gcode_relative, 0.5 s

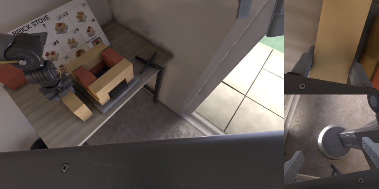R 320 -214 1246, -41 -20 -89, -90 25 35, 110. L 439 331 822, 12 12 -99, 69 -72 0, 57. Base. Camera 115 -5 1380, 47 -4 -88, -8 -100 0

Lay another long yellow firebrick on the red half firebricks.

T2 G91 G1 X4.2 Y-5.2 Z49.5 A0.0 B-0.2 C0.0 S46.9
